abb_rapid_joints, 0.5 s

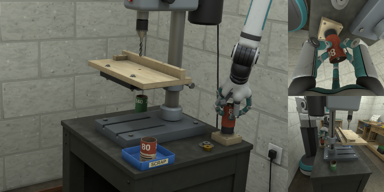R joints -33 41 128 -77 29 156, 448 114 114, 30 -37 -88, 59 -65 48, 48, tips 0 -31 146, 28 -9 145, 19 26 145, -20 26 146, -28 -9 146. Torso joints 780. Camera -207 1484 575, 58 -77 -28, -79 -61 5
MoveAbsJ [-33.4,41.2,128.4,-76.8,29.4,156.1], vmax, fine, tool0;
g_MoveTo 48.4;
Set_thumb [0.0,-31.4,145.6];
Set_index [27.8,-9.1,144.9];
Set_middle [19.3,26.1,145.2];
Set_ring [-19.5,26.2,145.7];
Set_little [-27.7,-9.1,145.7];
Set_torso [779.6];

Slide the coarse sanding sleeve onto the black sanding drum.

MoveAbsJ [-33.4,45.7,126.6,-81.8,28.8,161.6], vmax, fine, tool0;
g_MoveTo 33.6;
Set_thumb [0.0,-22.5,142.0];
Set_index [19.9,-3.6,141.1];
Set_middle [7.8,14.1,138.5];
Set_ring [-6.8,13.7,138.7];
Set_little [-19.1,-4.0,141.6];
